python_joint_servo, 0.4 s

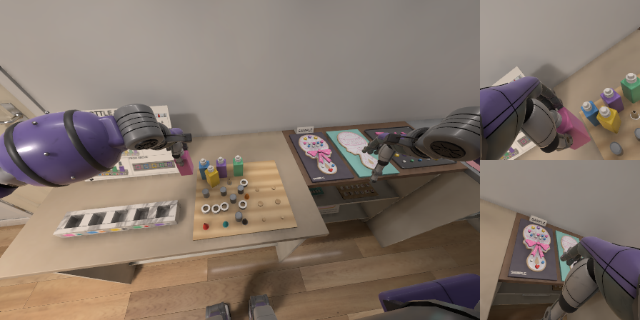R joints 110 104 -111 127 50 -64 62, 332 -450 1062, 0 0 -100, 88 -48 0, 96, tips 15 -12 123, 21 106 124, 4 106 125, -13 107 122. L joints 80 46 -82 117 42 -77 71, 465 120 1045, 0 0 -100, -100 4 0, 36, tips 15 -20 124, 23 -71 125, 6 -72 125, -10 -43 55. Torso joints 537. Base. Camera 84 -12 1430, 65 -10 -75, -15 -99 0
right.servo_j([1.913, 1.819, -1.930, 2.215, 0.877, -1.110, 1.076])
right.gripper.move(0.096)
right.move_thumb(0.015, -0.012, 0.123)
right.move_index(0.021, 0.106, 0.124)
right.move_middle(0.004, 0.106, 0.125)
right.move_ring(-0.013, 0.107, 0.122)
left.servo_j([1.405, 0.811, -1.437, 2.038, 0.737, -1.346, 1.243])
left.gripper.move(0.036)
left.move_thumb(0.015, -0.020, 0.124)
left.move_index(0.023, -0.071, 0.125)
left.move_middle(0.006, -0.072, 0.125)
left.move_ring(-0.010, -0.043, 0.055)
torso.move(0.537)
base.move(0.000, 0.000, 0.000)

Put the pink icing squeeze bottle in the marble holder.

right.servo_j([1.912, 1.817, -1.932, 2.214, 0.875, -1.110, 1.077])
left.servo_j([1.347, 1.157, -1.440, 2.103, 0.785, -1.109, 1.076])
left.gripper.move(0.021)
left.move_thumb(0.017, -0.048, 0.116)
left.move_index(0.022, -0.057, 0.122)
left.move_middle(0.006, -0.059, 0.120)
left.move_ring(-0.010, -0.042, 0.055)
